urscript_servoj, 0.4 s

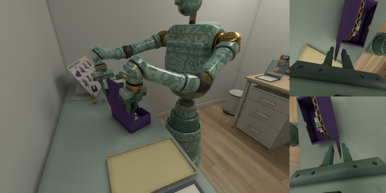R joints 80 19 -62 57 114 -113 -22, 606 -133 974, -3 25 -97, 100 5 -2, 25. L joints 68 11 -37 63 102 -131 -7, 594 116 975, -2 -26 -96, -100 -5 3, 24. Torso joints 342. Base. Camera 863 581 1314, -53 -71 -46, -80 60 -1
servoj([1.3879, 0.3265, -1.0873, 1.0018, 1.9946, -1.9689, -0.3801]) # right
rq_move(198) # right
servoj([1.1848, 0.1933, -0.6455, 1.1032, 1.7859, -2.2941, -0.1147]) # left
rq_move(199) # left
set_torso([0.342])
set_base([0.000, 0.000, 0.0000])

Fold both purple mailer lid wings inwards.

servoj([1.3882, 0.3247, -1.0871, 0.9983, 1.9952, -1.9696, -0.3816]) # right
rq_move(208) # right
servoj([1.1859, 0.1923, -0.6458, 1.0998, 1.7857, -2.2935, -0.1160]) # left
rq_move(210) # left
set_base([0.000, 0.000, 0.0005])
